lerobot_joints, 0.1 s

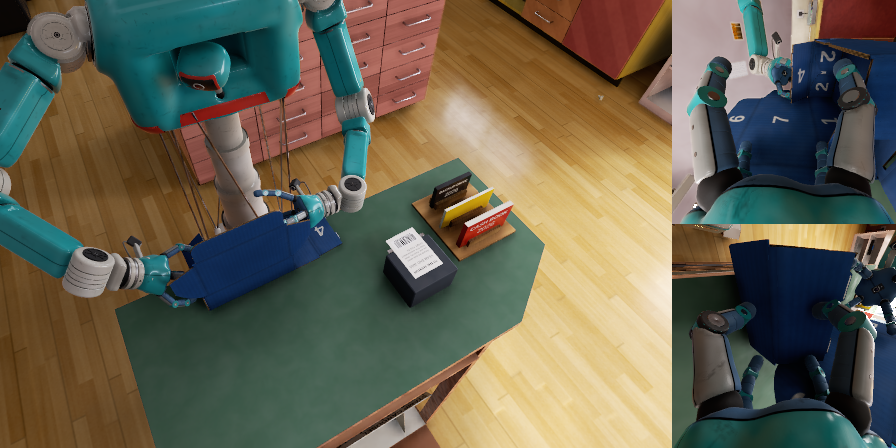R joints 46 56 -57 88 115 -60 -29, 456 -200 82, -6 71 -70, 66 56 50, 80, tips 0 -47 124, 47 0 123, 0 47 123, -47 0 123. L joints 19 15 -29 82 117 -55 -47, 420 -11 115, 7 -99 8, -69 -11 -72, 126, tips 0 70 124, 72 0 123, 0 -72 123, -74 0 123. Torso joints 560. Base. Camera 1003 -132 918, -53 26 -81, 43 90 1
{"right_j1.pos": 46.1, "right_j2.pos": 56.3, "right_j3.pos": -57.3, "right_j4.pos": 87.7, "right_j5.pos": 114.9, "right_j6.pos": -59.6, "right_j7.pos": -29.3, "right_grip.pos": 63, "right_thumb_x.pos": 0.0, "right_thumb_y.pos": -46.9, "right_thumb_z.pos": 123.5, "right_index_x.pos": 46.6, "right_index_y.pos": 0.0, "right_index_z.pos": 122.9, "right_middle_x.pos": 0.0, "right_middle_y.pos": 46.6, "right_middle_z.pos": 123.0, "right_ring_x.pos": -46.8, "right_ring_y.pos": 0.0, "right_ring_z.pos": 123.0, "left_j1.pos": 19.2, "left_j2.pos": 14.5, "left_j3.pos": -28.6, "left_j4.pos": 82.1, "left_j5.pos": 116.7, "left_j6.pos": -55.2, "left_j7.pos": -47.4, "left_grip.pos": 100, "left_thumb_x.pos": 0.0, "left_thumb_y.pos": 69.9, "left_thumb_z.pos": 124.0, "left_index_x.pos": 72.3, "left_index_y.pos": 0.0, "left_index_z.pos": 122.7, "left_middle_x.pos": 0.0, "left_middle_y.pos": -72.1, "left_middle_z.pos": 122.9, "left_ring_x.pos": -73.9, "left_ring_y.pos": 0.0, "left_ring_z.pos": 123.2, "t1.pos": 559.7, "forward.pos": 0.0, "left.pos": 0.0, "turn_left.pos": 0.0}

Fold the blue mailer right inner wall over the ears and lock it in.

{"right_j1.pos": 46.0, "right_j2.pos": 54.2, "right_j3.pos": -58.1, "right_j4.pos": 86.3, "right_j5.pos": 113.7, "right_j6.pos": -58.8, "right_j7.pos": -29.1, "right_grip.pos": 65, "right_thumb_x.pos": 0.0, "right_thumb_y.pos": -47.0, "right_thumb_z.pos": 123.5, "right_index_x.pos": 47.0, "right_index_y.pos": 0.0, "right_index_z.pos": 122.9, "right_middle_x.pos": 0.0, "right_middle_y.pos": 48.3, "right_middle_z.pos": 123.2, "right_ring_x.pos": -47.4, "right_ring_y.pos": 0.0, "right_ring_z.pos": 123.2, "left_j1.pos": 18.9, "left_j2.pos": 14.3, "left_j3.pos": -28.5, "left_j4.pos": 79.9, "left_j5.pos": 116.7, "left_j6.pos": -56.0, "left_j7.pos": -48.4, "left_grip.pos": 100, "left_thumb_x.pos": 0.0, "left_thumb_y.pos": 77.0, "left_thumb_z.pos": 120.4, "left_index_x.pos": 72.2, "left_index_y.pos": 0.0, "left_index_z.pos": 122.8, "left_middle_x.pos": 0.0, "left_middle_y.pos": -72.0, "left_middle_z.pos": 123.0, "left_ring_x.pos": -92.6, "left_ring_y.pos": 0.0, "left_ring_z.pos": 111.1, "t1.pos": 559.1, "forward.pos": -0.1, "left.pos": 0.0, "turn_left.pos": 0.0}
